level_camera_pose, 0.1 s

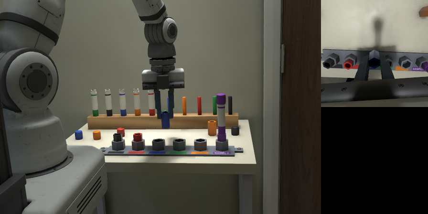R -1 260 1036, 0 100 0, 100 0 -4, 21. Base. Camera 353, -1 23 97, 100 5 0
R500565509500600500600500496021 B500500500

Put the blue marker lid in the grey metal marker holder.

R495565501500600500599500487017
